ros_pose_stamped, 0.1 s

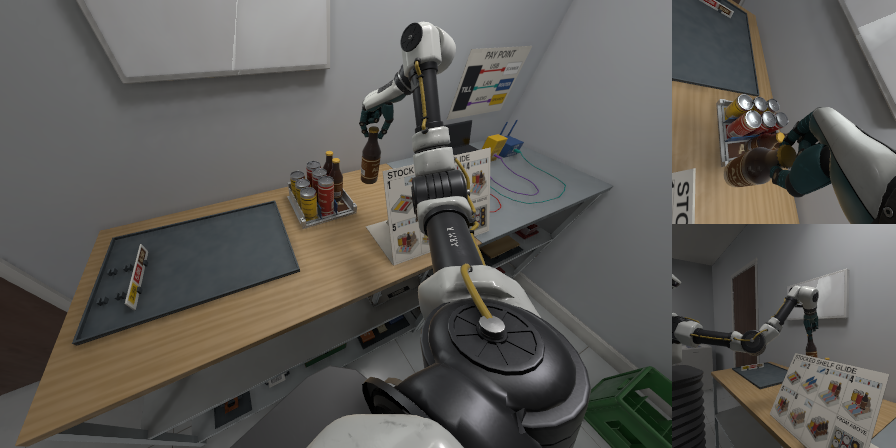R 492 -560 336, 9 -12 -99, 82 57 1, 13, tips 15 28 124, 15 66 125, 7 45 63, -10 43 56, -22 42 51. Base. Head -40 43. Camera 71 -60 602, 54 -47 -70, -64 -77 2
pose: {position: {x: 0.4919, y: -0.5604, z: 0.3364}, orientation: {x: 0.463, y: 0.883, z: -0.032, w: 0.069}}
gripper: {position: 0.0125}
thumb: {thumb_x: 0.0145, thumb_y: 0.0277, thumb_z: 0.1239}
index: {index_x: 0.0153, index_y: 0.0656, index_z: 0.1251}
middle: {middle_x: 0.0067, middle_y: 0.0450, middle_z: 0.0630}
ring: {ring_x: -0.0100, ring_y: 0.0432, ring_z: 0.0557}
little: {little_x: -0.0218, little_y: 0.0416, little_z: 0.0506}
base: {forward: 0.0000, left: 0.0000, turn_left: 0.000}
head: {pan: -0.698, tilt: 0.749}

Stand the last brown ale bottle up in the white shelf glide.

pose: {position: {x: 0.4984, y: -0.5454, z: 0.2972}, orientation: {x: 0.500, y: 0.864, z: -0.023, w: 0.060}}
gripper: {position: 0.0000}
thumb: {thumb_x: 0.0156, thumb_y: 0.0457, thumb_z: 0.1181}
index: {index_x: 0.0180, index_y: 0.0476, index_z: 0.1191}
ring: {ring_x: -0.0102, ring_y: 0.0435, ring_z: 0.0555}
little: {little_x: -0.0214, little_y: 0.0415, little_z: 0.0505}
head: {pan: -0.696, tilt: 0.749}
